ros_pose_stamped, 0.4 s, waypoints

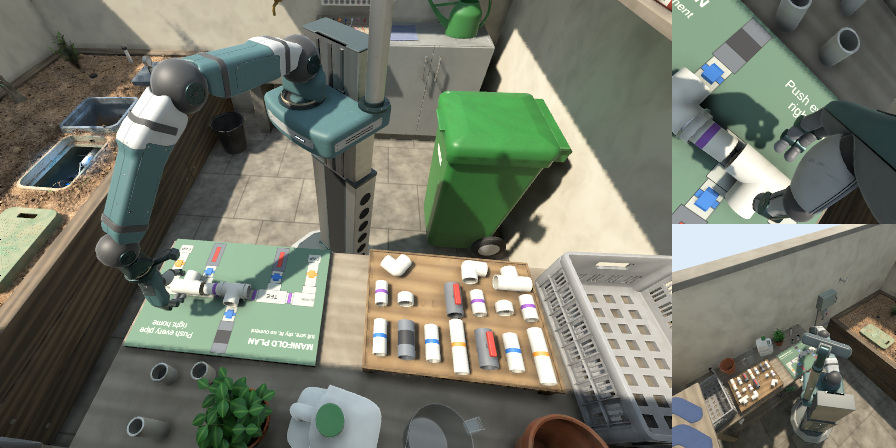R 617 114 970, -45 -40 -80, 60 53 -60, 48, tips 16 15 125, 24 78 125, 7 78 125. Base. Camera 537 697 1732, -39 -47 -79, -75 67 -2
pose: {position: {x: 0.6166, y: 0.1144, z: 0.9695}, orientation: {x: -0.390, y: -0.864, z: 0.290, w: 0.131}}
gripper: {position: 0.0478}
thumb: {thumb_x: 0.0155, thumb_y: 0.0153, thumb_z: 0.1246}
index: {index_x: 0.0239, index_y: 0.0782, index_z: 0.1255}
middle: {middle_x: 0.0066, middle_y: 0.0780, middle_z: 0.1251}
base: {forward: 0.0000, left: 0.0000, turn_left: 0.000}

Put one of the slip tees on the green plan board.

pose: {position: {x: 0.6031, y: 0.1183, z: 0.9534}, orientation: {x: -0.390, y: -0.864, z: 0.290, w: 0.131}}
gripper: {position: 0.0475}
thumb: {thumb_x: 0.0154, thumb_y: 0.0154, thumb_z: 0.1246}
index: {index_x: 0.0236, index_y: 0.0787, index_z: 0.1253}
middle: {middle_x: 0.0067, middle_y: 0.0778, middle_z: 0.1251}
